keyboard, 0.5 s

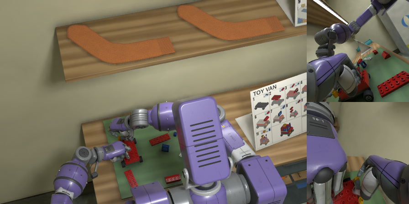R -151 1511 913, 0 100 -2, -89 1 45, 4, tips 18 33 107, 18 58 108, 7 45 63, -10 42 56. L -112 1506 813, 42 88 21, -79 47 -39, 0, tips 21 -44 80, 18 -47 124, 6 -44 74, -10 -40 66. Base. Camera 2361, 0 81 59, 100 0 0

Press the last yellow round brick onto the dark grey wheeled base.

R> d3 f11 s1 x4
